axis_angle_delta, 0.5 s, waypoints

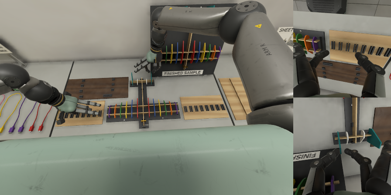R 595 -61 111, -13 14 -98, 1 99 14, 11, tips 0 -15 145, 23 101 130, 0 13 146, -23 103 129. L 337 335 109, 0 -14 -99, 0 99 -14, 69, tips 0 44 145, 23 -101 131, 0 -42 147, -23 -102 129. Base. Camera 117 -2 683, 45 -3 -89, -6 -100 0

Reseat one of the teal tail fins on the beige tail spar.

right position: -0.1 -0.1 -2.4; rotation: 0.74 -0.44 -0.50 0.9; gripper: 1.2; thumb: 0.0 0.0 0.0; index: 0.0 0.2 -0.2; middle: 0.0 0.0 0.1; ring: 0.0 0.0 0.0
left position: 0.0 0.0 0.0; gripper: 7.0; thumb: 0.0 0.0 0.0; index: 0.0 -0.2 -0.2; middle: 0.0 0.0 0.0; ring: 0.0 0.1 0.1
base: 0.0 0.0 0.0
